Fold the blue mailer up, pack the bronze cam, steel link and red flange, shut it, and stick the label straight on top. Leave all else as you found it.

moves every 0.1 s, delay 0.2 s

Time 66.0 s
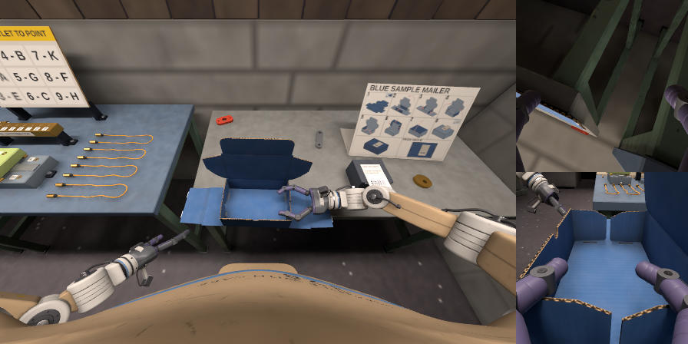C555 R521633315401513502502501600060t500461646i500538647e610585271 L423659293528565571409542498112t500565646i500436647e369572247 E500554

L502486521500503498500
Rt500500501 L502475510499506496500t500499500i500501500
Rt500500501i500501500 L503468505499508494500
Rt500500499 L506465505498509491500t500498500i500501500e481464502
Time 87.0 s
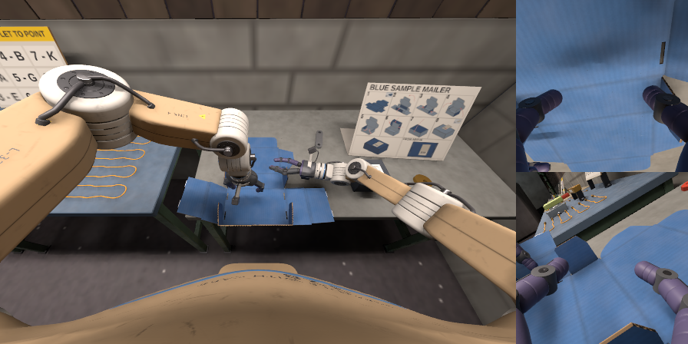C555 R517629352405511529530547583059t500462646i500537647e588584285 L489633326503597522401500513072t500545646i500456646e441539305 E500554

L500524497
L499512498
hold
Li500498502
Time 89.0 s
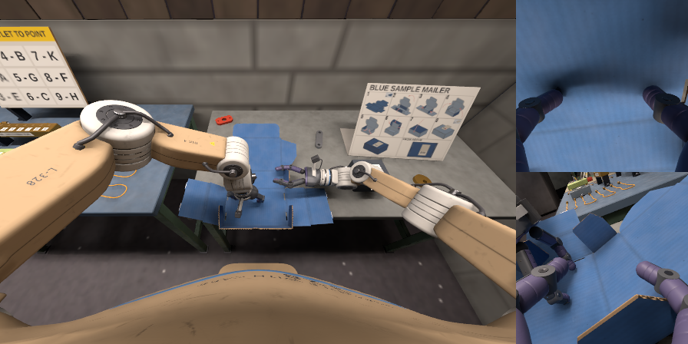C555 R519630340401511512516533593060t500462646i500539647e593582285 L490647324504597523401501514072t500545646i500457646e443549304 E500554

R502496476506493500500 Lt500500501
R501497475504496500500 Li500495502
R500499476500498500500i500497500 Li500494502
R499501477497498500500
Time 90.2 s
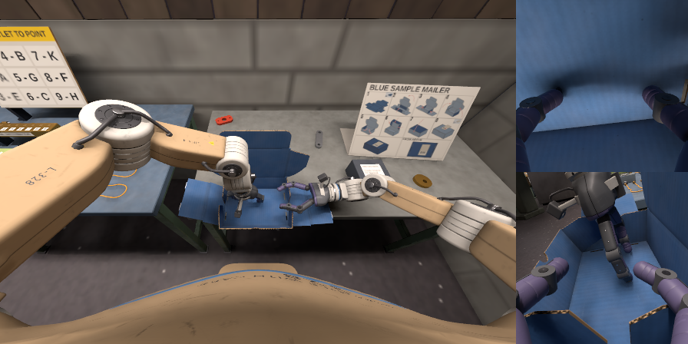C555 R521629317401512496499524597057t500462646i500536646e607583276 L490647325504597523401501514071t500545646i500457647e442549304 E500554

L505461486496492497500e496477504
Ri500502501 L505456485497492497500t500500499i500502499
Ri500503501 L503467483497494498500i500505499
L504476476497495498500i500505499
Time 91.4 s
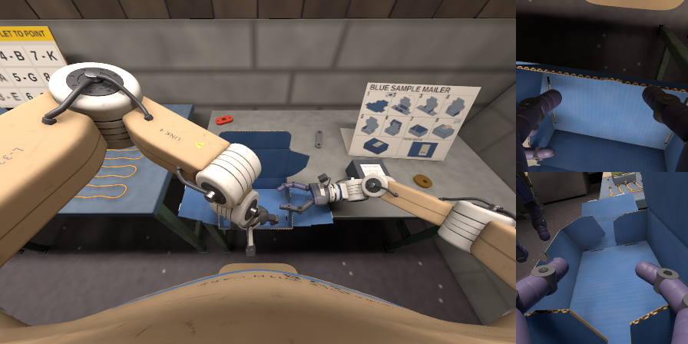C555 R521629317401512496499524597060t500462646i500538647e607583275 L501627290519597515403520488072t500545646i500456646e447537304 E500554

L508513494499498494500
L509518499499498493500
L510522503500498492500
Ri500501500 L507516505500498494500
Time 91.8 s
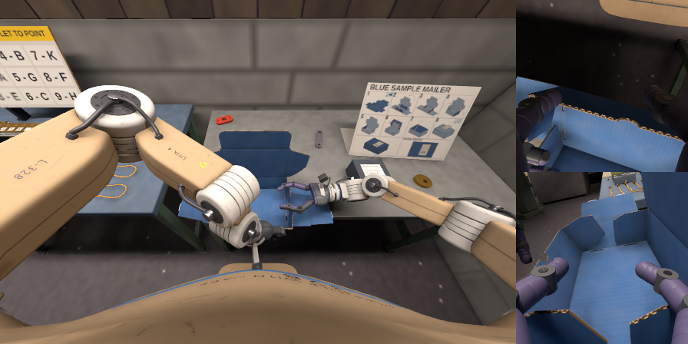C555 R521629317401512496499524597060t500462646i500538647e607583275 L506632284528595514406530484072t500545646i500456646e447544303 E500554

L503508506
L501503510
L500500515500500499500
Ri500500499 L499499519
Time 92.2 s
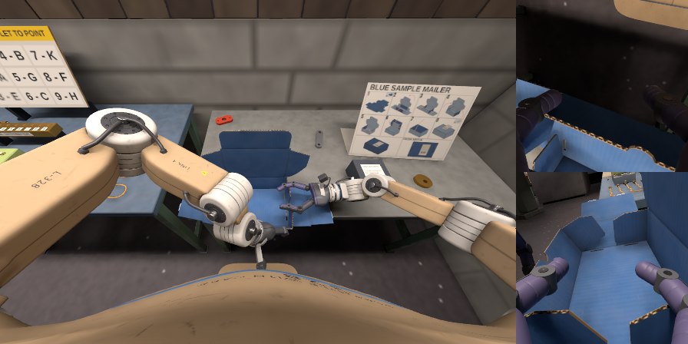C555 R521629317401512496499524597060t500462646i500538647e607583275 L510639287534593514409537482072t500545646i500456646e443553303 E500554

R499500499500500500500 L499499519
R498503497506500500500 L499499511
R498506496512501500500i500501500
R498506496513501500500 L499499500
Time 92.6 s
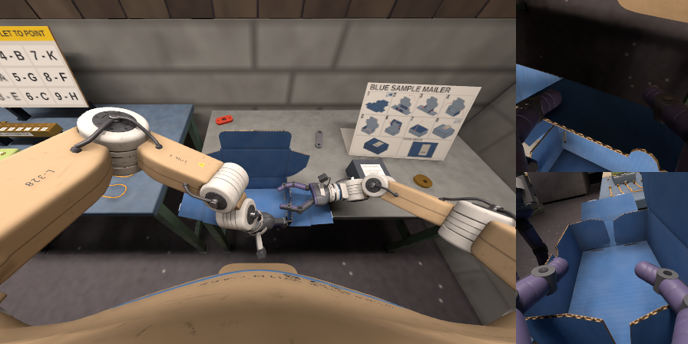C555 R521629317401512496499524597059t500462646i500537646e607583275 L510640294535593514409537482073t500545646i500455646e439552303 E500554

R498505497511500500500
R498506498509500500500
R498506499508500501500i500500501
R499504499504500500500
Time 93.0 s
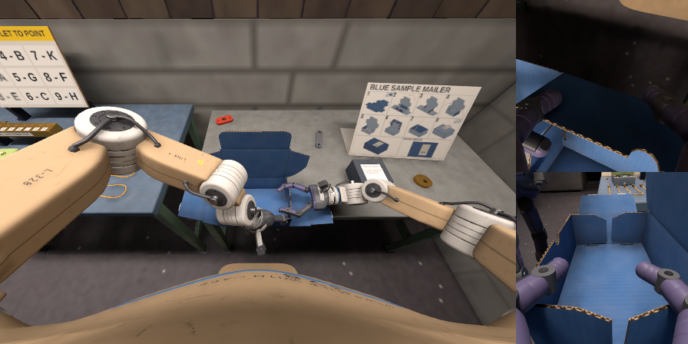C555 R521632316401513498499506600060t500462646i500538646e608584273 L510640295535593514409537482073t500545646i500456646e439552304 E500554

Li500500501
hold
Ri500499500
R500503498501501501500t500499500 L499499497i500501500e502497500
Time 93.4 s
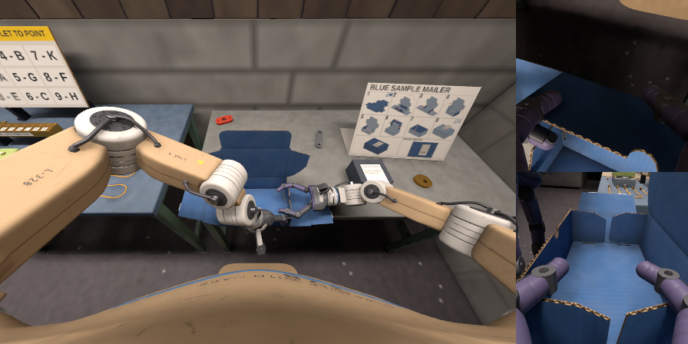C555 R520633316401513499499499600060t500462646i500539647e607584274 L510640295535593514409537482073t500545646i500455647e439552304 E500554

L494500487
Ri500498500 L485501479501500500500t500507500i500494499
L465504483504500499500t500519500i500482499
L447506492508501499500t500517500i500481499e454507500
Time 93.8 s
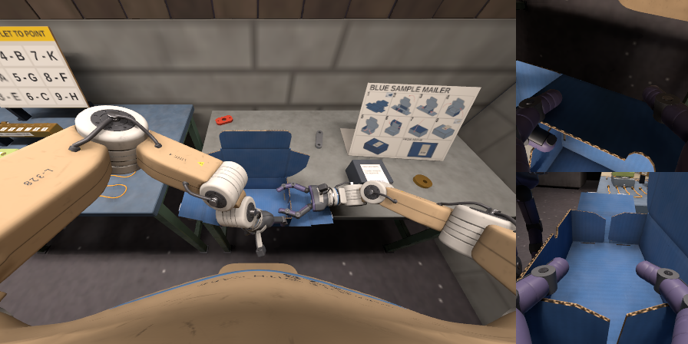C555 R521633316401513499499498600060t500462646i500539647e607584273 L509640293535593514409537482072t500545646i500456647e439552303 E500554

L438507497510501499500t500513500i500487500e440507496
L439507498510501498500t500505500e427512485
Ri500499499 L443506497509501498500i500498500e417516470
Rt500499500 L444506497509501498500e411518453
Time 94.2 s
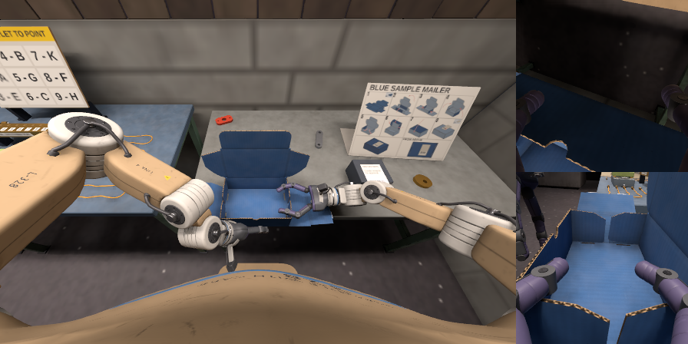C555 R521633316401513499499499600059t500462646i500538647e607584273 L489643289537590523409540487109t500563646i500438646e421555303 E500554

L448506498510501498500
L448506500511499498500e428520424
L447506501513498499500e443516417
L443508501516496499500e459509421
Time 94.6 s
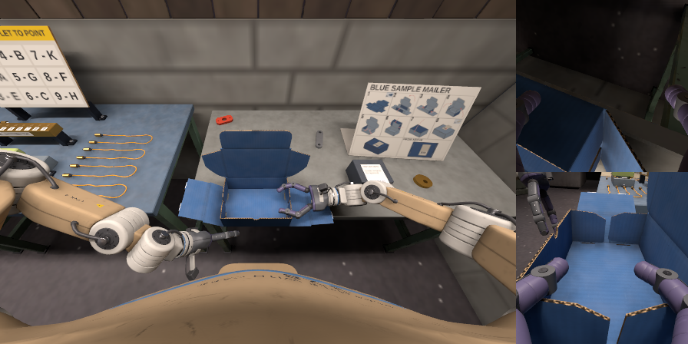C555 R521632316401513499499499600058t500462646i500537646e608584273 L466646288539586534410543493113t500565646i500436647e387562285 E500554

Ri500500501 L440510501519494499500
L440510502519493499500
Ri500500501 L450507503517494499500
L469503504512496500500e497502483
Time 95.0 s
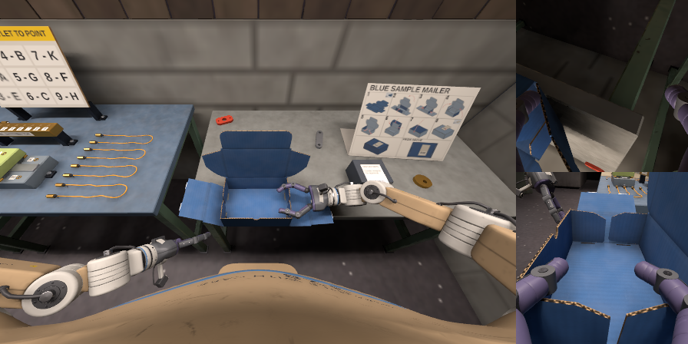C555 R521633316401513499499498600059t500462646i500537646e608584274 L442650289537577552411545497113t500565646i500436647e368566254 E500554

L484501506508498500500e499503490
L492499509505498499500
L493498515505497498500
Ri500499499 L493497525507496497500
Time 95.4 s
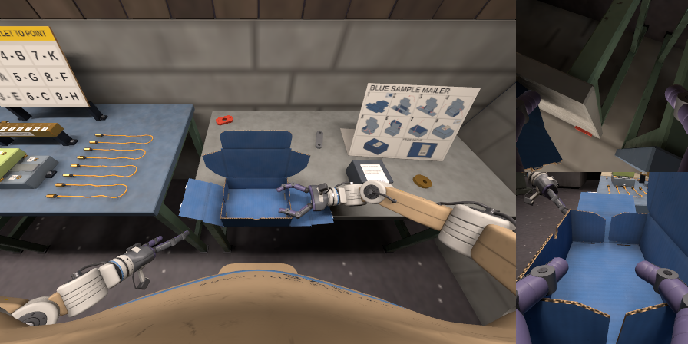C555 R521633316401513499499499600060t500462646i500538647e608584274 L426652291533566567411546499113t500565646i500436647e365565245 E500554

L497491527505497495500t500496500i500503501
L508481516500501490500t500491501i500511502
L517474505495504486500t500497500i500503500
L522473501492506486500t500488501i500519501
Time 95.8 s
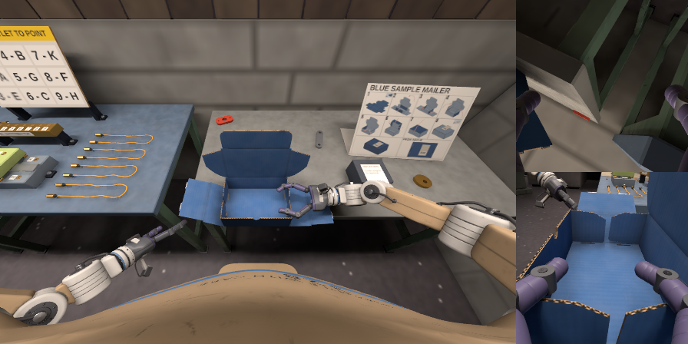C555 R521633316401513499499499600059t500462646i500537646e608584274 L423650301533559573413550499112t500564646i500436647e366566246 E500554

L524473501490509487500t500501499i500498499
L527474501488511488500t500493500i500512500
L530475501486513489500t500490500i500515499
Ri500500501 L533478502486515491500t500501500i500495499
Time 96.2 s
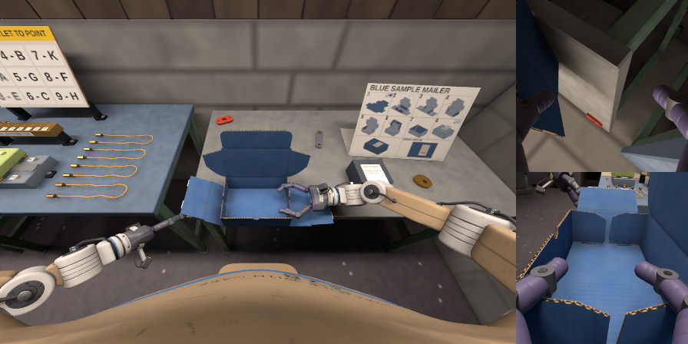C555 R521633316401513499499499600059t500461646i500537646e608584274 L432639303551558564425566500088t500554647i500449648e362557246 E500554

L534482503487515493500t500504499i500490499
L532486503489514494500t500506499i500485498
L533489504490513494500t500500499i500493498e511502532
L538492507490512495500e516505539
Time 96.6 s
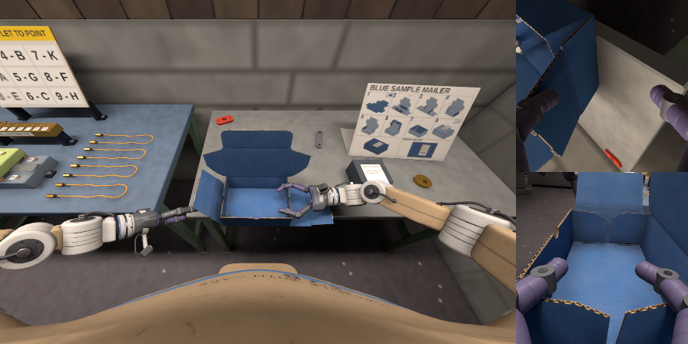C555 R521633316401513499499499600060t500461646i500538647e608584274 L446631303569560541435576500087t500554647i500450648e362552251 E500554

L538494508491511497500t500495500i500501500
Rt500500501 L529496506494508498500t500492500i500509501
L519498505496506499500t500485500i500519501
L512499504498504499500t500476498i500534497
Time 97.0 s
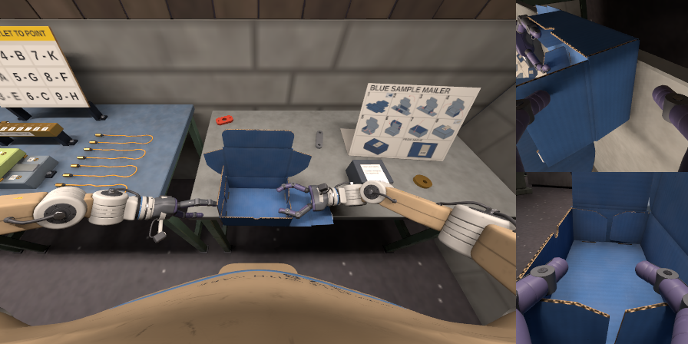C555 R521633316401513499499499600060t500461646i500538647e608584274 L461628305579558519440580499091t500553646i500445646e368554265 E500554

Rt500500499i500499499 L511500504498502500500t500477496i500533494
L511501505498502501500t500509500i500491500
L509500504t500518502i500474502
L506499502500501500500i500466503
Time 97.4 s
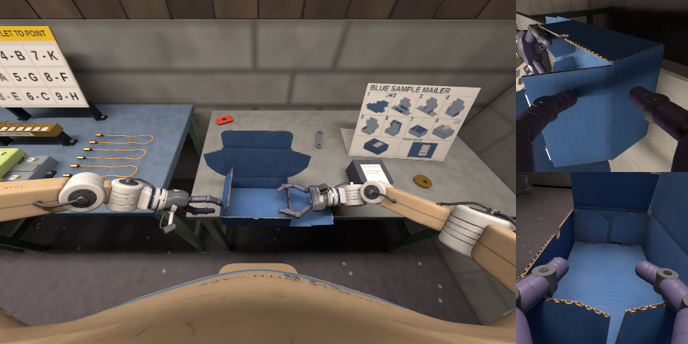C555 R521633316401513499499499600060t500462647i500538647e608584274 L467627307581558512442581499036t500528644i500476644e372555272 E500554

Li500474500
Li500483499
Li500491499
Ri500500501 Li500498500
